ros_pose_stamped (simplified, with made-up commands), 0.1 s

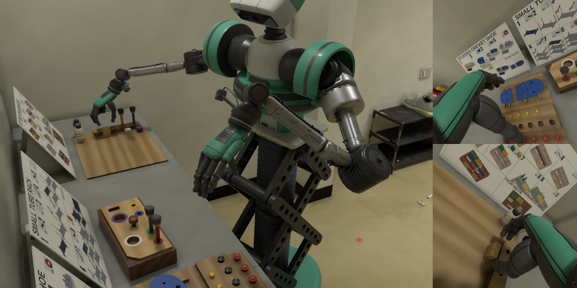R 286 -734 88, 0 -1 -100, 97 -23 0, 47, tips 14 16 124, 24 78 125, 7 78 125, -10 40 66, -21 40 60. L 456 229 314, 0 0 -100, -100 0 0, 96, tips 15 12 123, 21 -106 124, 4 -106 125, -13 -107 122, -28 -104 102. Base. Camera 995 864 844, -57 -68 -46, -76 65 -1
right_pose: {position: {x: 0.2858, y: -0.7341, z: 0.0880}, orientation: {x: 0.785, y: 0.619, z: -0.004, w: 0.006}}
right_gripper: {position: 0.0474}
right_thumb: {thumb_x: 0.0145, thumb_y: 0.0158, thumb_z: 0.1243}
right_index: {index_x: 0.0239, index_y: 0.0780, index_z: 0.1254}
right_middle: {middle_x: 0.0066, middle_y: 0.0785, middle_z: 0.1250}
right_ring: {ring_x: -0.0097, ring_y: 0.0399, ring_z: 0.0658}
right_little: {little_x: -0.0210, little_y: 0.0395, little_z: 0.0595}
left_pose: {position: {x: 0.4562, y: 0.2295, z: 0.3138}, orientation: {x: 0.707, y: -0.707, z: 0.000, w: 0.000}}
left_gripper: {position: 0.0960}
left_thumb: {thumb_x: 0.0151, thumb_y: 0.0120, thumb_z: 0.1231}
left_index: {index_x: 0.0211, index_y: -0.1057, index_z: 0.1242}
left_middle: {middle_x: 0.0040, middle_y: -0.1062, middle_z: 0.1253}
left_ring: {ring_x: -0.0125, ring_y: -0.1069, ring_z: 0.1215}
left_little: {little_x: -0.0281, little_y: -0.1044, little_z: 0.1022}
base: {forward: 0.0000, left: 0.0000, turn_left: 0.000}

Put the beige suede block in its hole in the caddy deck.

right_pose: {position: {x: 0.2859, y: -0.7331, z: 0.0793}, orientation: {x: 0.769, y: 0.639, z: -0.004, w: 0.006}}
right_gripper: {position: 0.0477}
right_thumb: {thumb_x: 0.0146, thumb_y: 0.0156, thumb_z: 0.1243}
right_index: {index_x: 0.0239, index_y: 0.0781, index_z: 0.1253}
right_middle: {middle_x: 0.0066, middle_y: 0.0785, middle_z: 0.1249}
right_ring: {ring_x: -0.0098, ring_y: 0.0392, ring_z: 0.0654}
right_little: {little_x: -0.0211, little_y: 0.0394, little_z: 0.0592}
left_pose: {position: {x: 0.4562, y: 0.2293, z: 0.3139}, orientation: {x: 0.707, y: -0.707, z: 0.000, w: 0.000}}
